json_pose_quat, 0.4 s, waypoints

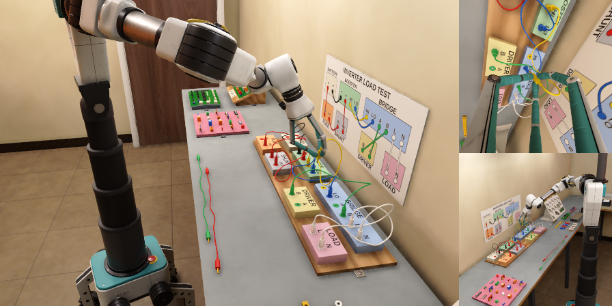R 584 -459 180, 38 -24 -90, 80 -41 44, 9, tips 0 -11 197, 9 5 198, -9 5 198. Base. Camera -107 -1194 703, 40 79 -47, 89 -46 -2
{"arm": {"position": [0.584, -0.459, 0.180], "rotation": [0.204, 0.832, 0.506, 0.102], "gripper": 0.009, "thumb": [0.000, -0.011, 0.197], "index": [0.009, 0.005, 0.198], "middle": [-0.009, 0.005, 0.198]}, "base": [0.000, 0.000, 0.000]}

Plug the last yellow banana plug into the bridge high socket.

{"arm": {"position": [0.613, -0.463, 0.104], "rotation": [0.258, 0.833, 0.466, 0.147], "gripper": 0.000, "thumb": [0.000, -0.008, 0.197], "index": [-0.006, 0.002, 0.192], "middle": [0.005, 0.001, 0.193]}, "base": [0.001, -0.001, 0.001]}
